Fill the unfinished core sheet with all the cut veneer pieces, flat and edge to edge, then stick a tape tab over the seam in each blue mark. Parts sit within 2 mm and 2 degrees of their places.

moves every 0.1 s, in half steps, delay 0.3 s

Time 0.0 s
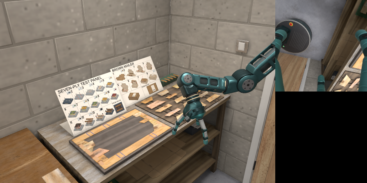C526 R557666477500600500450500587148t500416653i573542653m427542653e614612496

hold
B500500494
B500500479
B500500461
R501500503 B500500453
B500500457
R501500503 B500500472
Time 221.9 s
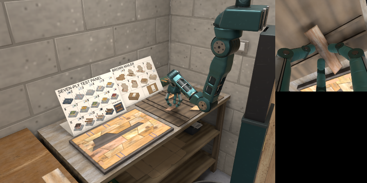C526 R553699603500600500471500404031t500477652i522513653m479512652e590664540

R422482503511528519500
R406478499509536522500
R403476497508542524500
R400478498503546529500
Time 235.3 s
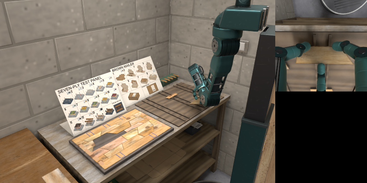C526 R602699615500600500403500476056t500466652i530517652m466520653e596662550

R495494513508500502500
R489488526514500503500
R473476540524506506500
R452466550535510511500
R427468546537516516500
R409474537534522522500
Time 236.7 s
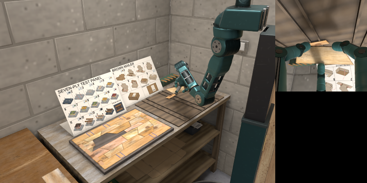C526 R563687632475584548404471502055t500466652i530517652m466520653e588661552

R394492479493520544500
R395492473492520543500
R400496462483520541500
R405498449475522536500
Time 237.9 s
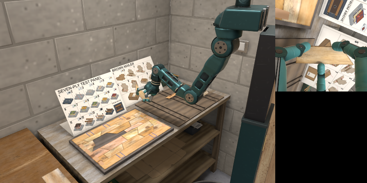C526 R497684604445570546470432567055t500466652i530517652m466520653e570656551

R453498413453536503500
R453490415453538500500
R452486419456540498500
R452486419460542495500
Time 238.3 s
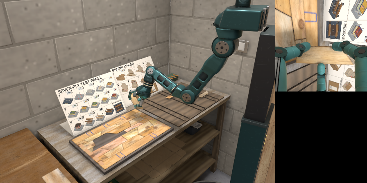C526 R487686588449579535489454588055t500466652i530517652m466520653e566655550

R449484420461544493500
R447484423462548492500
R445486427467550490500
R442486430471552487500
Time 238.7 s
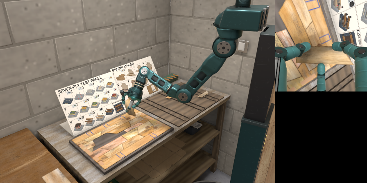C526 R475683567461590520521488597055t500466652i530517652m466520653e557651547

R437484434473554486500
R434482437477556488500
R428484443483558489500
R425486448486558488500
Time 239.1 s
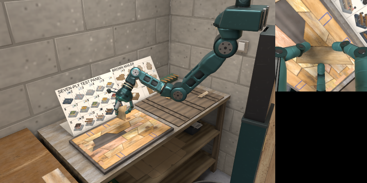C526 R465681552474596511552505585055t500466652i530517652m466520653e549647544

R426486455490556488500
R432486463494552490500
R450488474496538494500
R472492485498524495500
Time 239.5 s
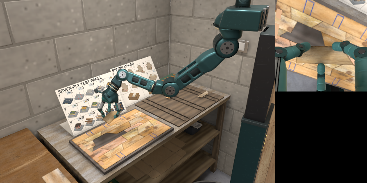C526 R448677538489599504586508550055t500466652i530517652m466520653e532631536

R489496495499512497500
hold
R501500503502500501500
R501500503
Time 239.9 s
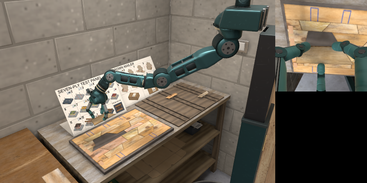C526 R439675533496600503596503527055t500466652i530517652m466520653e524619532

hold
R502502501
R502508501
R500522500e500516500
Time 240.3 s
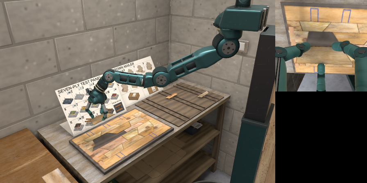C526 R439675533496600504596503527055t500466652i530517652m466520653e524620532

R500536500e498532499
R500548500e500542500
R499550502e500540500
R499544502e500538500
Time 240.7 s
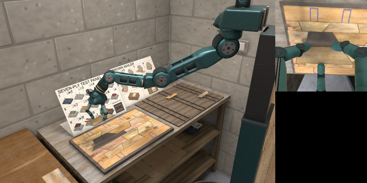C526 R439678533496600504596503527055t500466652i530517652m466520653e525623532

R500538500e500538500
R500538500e500538500
R500538500e500540500
R500538500e500540500
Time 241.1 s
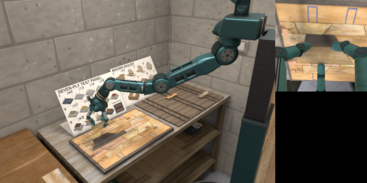C526 R439688533496600504596503527055t500466652i530517652m466520653e524632532

R500536500e500540500
R500538500e500540500
R500538500e500540500
R500532500e500540500
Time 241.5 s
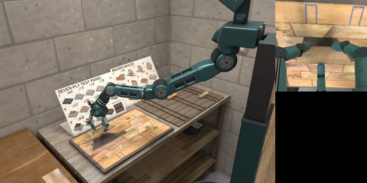C526 R439696533496600504596503527055t500466652i530517652m466520653e524638532

R500516500e500530500
hold
hold
hold
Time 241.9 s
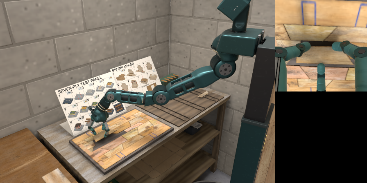C526 R439704533496600504596503527055t500466652i530517652m466520653e524648532

hold
hold
R501504498
R503506495
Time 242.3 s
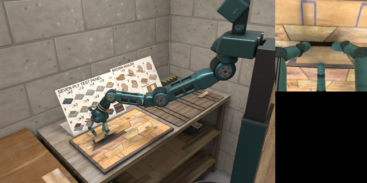C526 R439704533496600504596503527055t500466652i530517652m466520653e524648532

R503508495
R502512496
R501516498
R500518500
R502514501
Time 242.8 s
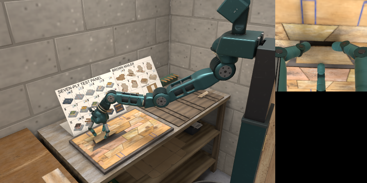C526 R439705532496600504596503527055t500466652i530517652m466520653e525649532

R500510500
hold
R500502500
Rt500498500i499500500m504498499
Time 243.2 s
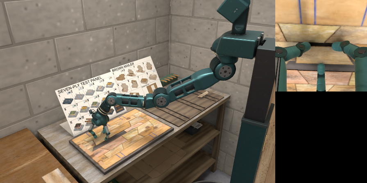C526 R440709532496600504596503527055t500466652i530517652m466520653e525649532

R500502500501500498500t500494500i504502500m499500499
Rt500491501i508504501m496502500
Ri508505500
Ri505503500
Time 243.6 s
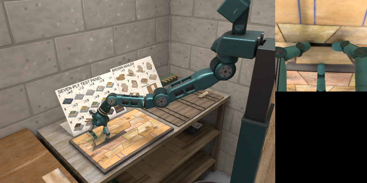C526 R440709532496600504596503527057t500464652i531518652m466520652e525649532

Rt500498500i502501500m498501500
Rm498501500
R499500502
R495500504m499500500
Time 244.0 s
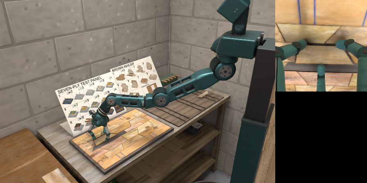C526 R440709532496600504596502527071t500456653i538522652m462522652e524649532

R493500510
R492500512
R493500510m501500500
hold
hold
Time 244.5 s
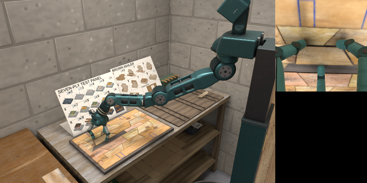C526 R439709533497600504596502527072t500456653i538522652m461522652e523647532

R502500496
R503498495
R502492496
R501484498
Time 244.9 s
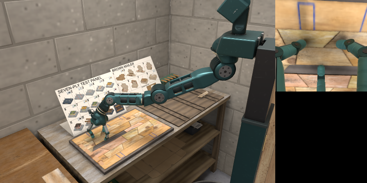C526 R438709534496600504596502527072t500456653i538522652m462522652e523645533

R501474498
R501466498
R500466500
R502470501
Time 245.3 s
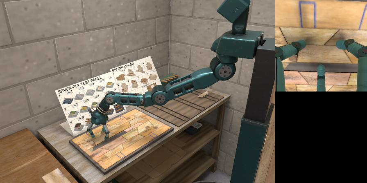C526 R438706533496600504596503527071t500456653i538522652m462522652e523646532

R502478501
R500486500
hold
R500498500
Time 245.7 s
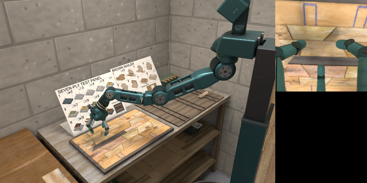C526 R438700533496600504596502527071t500456653i538522652m462522652e523647532

hold
hold
R500496513500494504500t500506500i496497500m505497500
R501492530501484507500t500512500i491495500m510494500
R508490554504470509500t500512500i490494500m510494500
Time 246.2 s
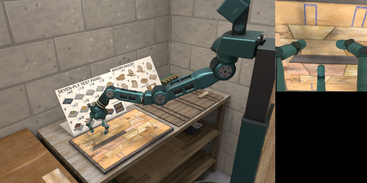C526 R438699533496600504596502527071t500456653i538522652m462522652e523646532

R517488576505460512500t500503499i496498499m504498499
R528488591510454512500t500505498i493496498m507496498
R532484600513452514500t500502500i498499500m502499500
R537484600516452513500t500504500i497498500m503498500
